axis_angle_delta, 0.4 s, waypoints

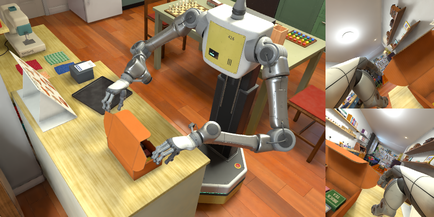R 686 -182 163, 43 20 -88, 90 1 44, 59, tips 12 13 134, 25 89 136, 7 88 135, -11 43 71. L 722 200 171, 66 -17 -73, -71 17 -69, 62, tips 12 -13 134, 25 -90 136, 6 -91 135, -11 -91 131. Camera 1231 710 1096, -52 -53 -67, -74 68 4

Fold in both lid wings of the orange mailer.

right position: 5.1 -2.1 2.0; rotation: -0.45 -0.88 -0.15 14.0; gripper: 5.8; thumb: 0.0 0.0 0.0; index: 0.0 0.0 0.0; middle: 0.0 0.1 0.0; ring: -0.1 0.0 0.0
left position: 5.6 0.7 1.1; rotation: 0.68 0.43 -0.60 0.1; gripper: 5.9; thumb: 0.0 -0.1 0.0; index: 0.0 0.0 0.0; middle: 0.0 0.3 -0.1; ring: 0.0 0.2 0.0
